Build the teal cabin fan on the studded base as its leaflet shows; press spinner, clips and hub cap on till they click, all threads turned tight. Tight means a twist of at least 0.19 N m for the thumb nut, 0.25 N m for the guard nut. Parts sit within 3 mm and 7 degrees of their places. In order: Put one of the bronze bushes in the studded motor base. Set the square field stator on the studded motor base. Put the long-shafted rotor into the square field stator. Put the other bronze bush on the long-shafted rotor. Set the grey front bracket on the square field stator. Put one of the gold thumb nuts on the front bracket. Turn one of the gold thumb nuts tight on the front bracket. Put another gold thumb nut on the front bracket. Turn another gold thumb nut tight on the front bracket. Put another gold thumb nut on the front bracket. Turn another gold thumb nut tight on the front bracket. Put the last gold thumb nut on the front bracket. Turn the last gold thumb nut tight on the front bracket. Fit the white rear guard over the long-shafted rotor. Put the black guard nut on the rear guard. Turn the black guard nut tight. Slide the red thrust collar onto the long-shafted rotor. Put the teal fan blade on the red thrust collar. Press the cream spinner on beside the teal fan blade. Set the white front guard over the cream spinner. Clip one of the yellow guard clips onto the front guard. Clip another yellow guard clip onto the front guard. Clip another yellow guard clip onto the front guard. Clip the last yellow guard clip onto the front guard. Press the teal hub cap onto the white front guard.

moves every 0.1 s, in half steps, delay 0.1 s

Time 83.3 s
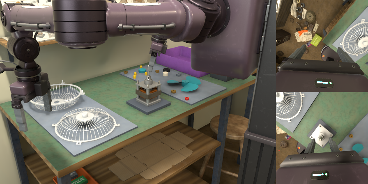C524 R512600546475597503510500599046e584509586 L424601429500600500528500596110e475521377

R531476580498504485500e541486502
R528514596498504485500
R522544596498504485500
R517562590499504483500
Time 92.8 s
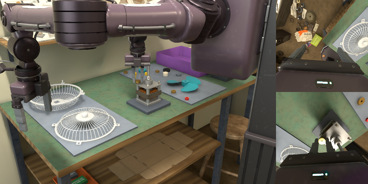C524 R498618544500600500599500486024e558521577 L424601429500600500528500596110e475521377

R502500501499606502500e498500499
R502500501500606500500e495498496
R502500501498608499500e498500499
R502500501500608500500e498506499
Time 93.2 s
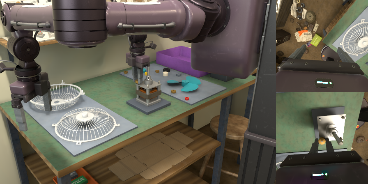C524 R497618544500600500557500418024e558521577 L424601429500600500528500596110e475521377

R502500501500606500500e495500496
R502500501500606500500
R502500501500606500500e503520505
R502500501499600502500
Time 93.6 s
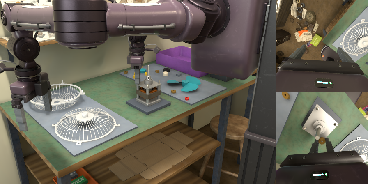C524 R497618545500600501478501402024e558522577 L424601429500600500528500596110e475521377

R502500501499562502500
hold
hold
hold
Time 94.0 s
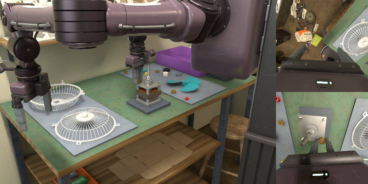C524 R497618545500600500436500423023e559526578 L424601429500600500528500596110e475521377

R502500501500500500510
R502500501500500500507
hold
hold
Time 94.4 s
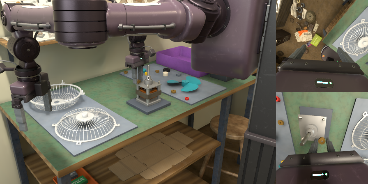C524 R497618545500600500436500423033e559526578 L424601429500600500528500596110e475521377

R504500499499476502500
R504498499499432502500e493482494
R504498501500402500500
R504498499500394500500
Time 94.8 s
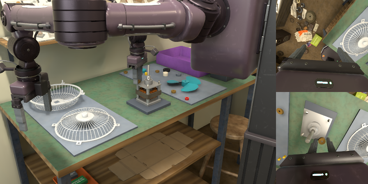C524 R497619545500600500466500406030e559524578 L424601429500600500528500596110e475521377

R502498499500394500500e490476491
R502498501500394500500
R504498501500394500500
R504498501500394500500e491474489
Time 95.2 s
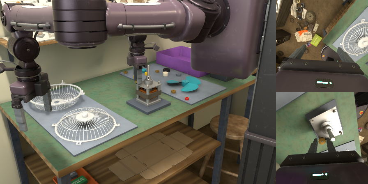C524 R497619545500600500545500411030e557518576 L424601429500600500528500596110e475521377

R502498501499394502500
R502498501499394502500
R504498499500394500500e488472484
R504498501502394501500
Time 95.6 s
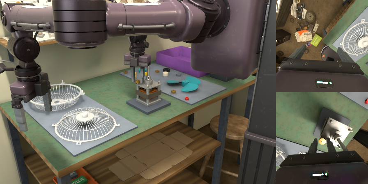C524 R497618545500600500596500473030e556513574 L424601429500600500528500596110e475521377

R502498501501394502500
R502498501499394502500e494490492
R504498501500394500500e497498497
R504498501500394500500e497500497
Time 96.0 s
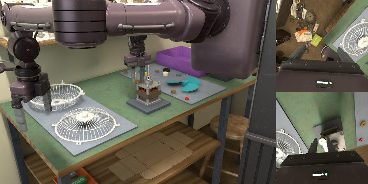C524 R497618545500600500585500552030e555508572 L424601429500600500528500596110e475520377

R502498501500394500500e496506499
R502498499500394500500
R504500499499394502500e498504499
R502498501499394502500
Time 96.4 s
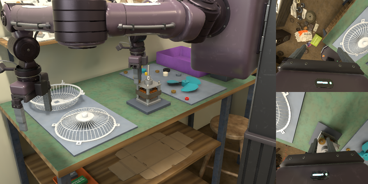C524 R497618545500600500520500598030e554507571 L424601429500600500528500596110e475521377

R504498501500394500500e496504499
R502498501500394500500e498506501
R504500501499394502500e498502499
R504498501499392502500e498504499
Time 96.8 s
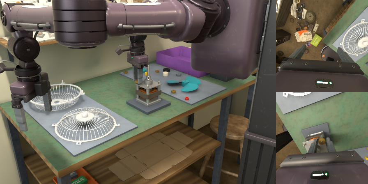C524 R497618545500600500442500581030e555508572 L424601429500600500528500596110e475520377

R502498501500394500500e495502496
R502498501500394500500e495502496
R502498501499394502500
R504498501499394502500
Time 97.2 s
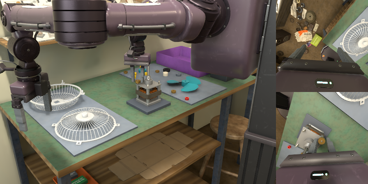C524 R497618545500600499401500512030e555507572 L424601429500600500528500596110e475521377

R504498499502418501500
R504498499500462500500
hold
R502500501500500500500
